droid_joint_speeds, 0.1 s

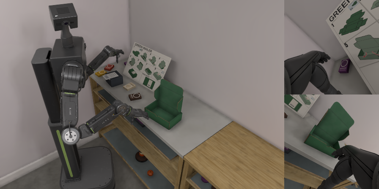R joints -16 38 0 131 30 -61 11, 419 -250 100, 17 5 -98, 95 25 17, 81, tips 13 -10 103, 18 89 104, 3 90 106, -10 90 102, -24 88 86. L joints -9 13 34 124 -10 -71 29, 384 523 139, 21 29 -93, -53 -77 -35, 81, tips 13 16 99, 18 -95 100, 3 -96 101, -11 -98 97, -23 -96 80. Torso joints 833. Base. Camera 250 -1267 1053, 15 79 -59, 98 -18 0

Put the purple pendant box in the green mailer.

[0.00, 0.00, 0.00, 0.00, 0.00, 0.00, 0.00, 0.00, 0.000, 0.000, 0.000, 0.000, 0.000, 0.000, 0.000, 0.000, 0.000, 0.000, 0.000, 0.000, 0.000, 0.000, 0.000, 0.11, 0.33, 0.16, -0.46, 0.42, 0.11, -0.21, 0.00, -0.005, 0.045, -0.009, 0.000, -0.024, -0.008, 0.000, -0.019, -0.001, 0.000, 0.000, 0.000, 0.000, 0.000, 0.000, 0.000, 0.000, 0.000, 0.00]
